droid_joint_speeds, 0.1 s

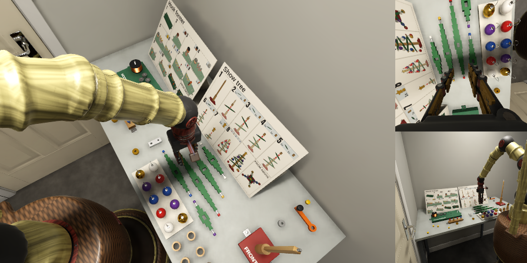R joints 4 8 34 101 -2 37 -74, 525 -38 127, -1 -2 -100, -95 31 0, 40. Torso joints 244. Base. Camera 350 -272 877, 32 33 -89, 73 -69 1

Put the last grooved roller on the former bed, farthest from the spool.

[0.52, 0.18, -0.07, -0.21, -0.03, 0.15, -0.47, 0.70, 0.000, 0.000, 0.000, 0.00]
